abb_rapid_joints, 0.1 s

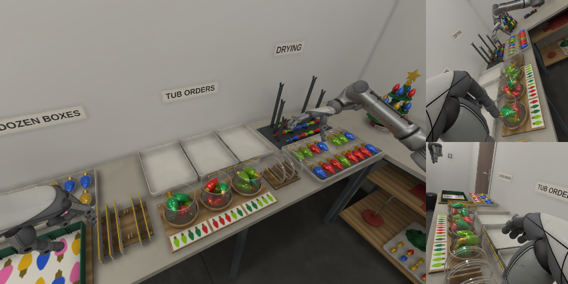R joints 52 64 -23 78 123 -83 -25, 657 -341 195, -24 45 -86, 58 78 24, 104, tips 7 -27 125, 25 129 123, 6 131 123, -12 131 120. L joints 76 104 -59 92 147 -78 -57, 521 479 314, 6 -16 -99, -36 92 -17, 28, tips 14 -21 134, 17 -81 136, 7 -47 80, -11 -44 71. Torso joints 593. Base. Camera 240 332 685, 70 -36 -62, -45 -89 2
T_ROB_R: MoveAbsJ [52.1,64.2,-23.2,77.7,122.6,-83.2,-24.5], vmax, fine, tool0;
T_ROB_R: g_MoveTo 103.7;
T_ROB_R: Set_thumb [6.7,-26.8,125.4];
T_ROB_R: Set_index [24.8,129.4,122.8];
T_ROB_R: Set_middle [6.4,130.8,122.6];
T_ROB_R: Set_ring [-11.6,130.8,119.9];
T_ROB_L: MoveAbsJ [75.9,103.8,-58.6,92.3,146.7,-78.5,-56.8], vmax, fine, tool0;
T_ROB_L: g_MoveTo 27.5;
T_ROB_L: Set_thumb [13.6,-20.6,134.2];
T_ROB_L: Set_index [16.6,-81.4,135.7];
T_ROB_L: Set_middle [6.9,-47.3,79.8];
T_ROB_L: Set_ring [-10.7,-43.7,70.9];
Set_torso [592.6];
Set_base [0.0,0.0,0.0];

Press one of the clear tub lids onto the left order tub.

T_ROB_R: MoveAbsJ [46.2,65.9,-20.6,78.7,127.5,-76.7,-15.5], vmax, fine, tool0;
T_ROB_R: Set_thumb [5.7,-24.2,126.7];
T_ROB_R: Set_index [24.8,126.1,125.3];
T_ROB_R: Set_middle [6.5,128.3,124.7];
T_ROB_R: Set_ring [-11.7,130.7,119.9];
T_ROB_L: MoveAbsJ [75.9,103.8,-58.6,92.3,146.7,-78.5,-56.7], vmax, fine, tool0;
T_ROB_L: Set_thumb [13.1,-21.1,134.2];
T_ROB_L: Set_middle [6.9,-47.3,79.2];
T_ROB_L: Set_ring [-10.6,-43.7,70.8];
Set_base [-0.1,0.0,0.0];
